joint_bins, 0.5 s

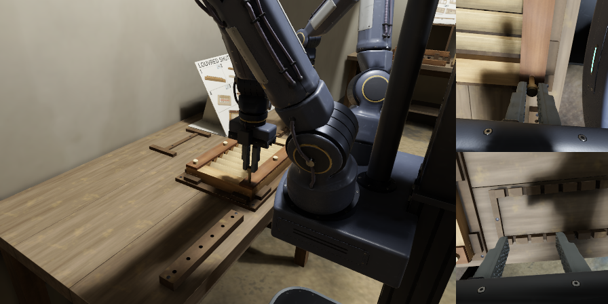R joints -21 11 -53 119 -12 44 -23, 325 -378 963, 0 0 -100, 0 -100 0, 60. L joints 4 27 38 139 -51 44 -12, 261 99 923, 0 -1 -100, -100 0 0, 13. Torso joints 541. Base. Camera -97 773 1338, 48 -76 -44, -84 -55 2

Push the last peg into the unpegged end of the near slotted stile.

128 128 128 128 128 128 128 138 123 137 119 130 114 121 139 0 128 128 128 128
